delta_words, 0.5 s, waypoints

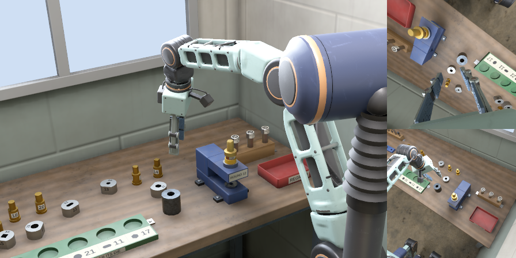R -72 643 1287, -8 96 25, -22 23 -95, 53. Base. Camera 862, -2 43 90, 100 4 0

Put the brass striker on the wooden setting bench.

R right 83 up 13 away 30 tipaway 4 cw 32 tipleft 14 close 8 B500500500
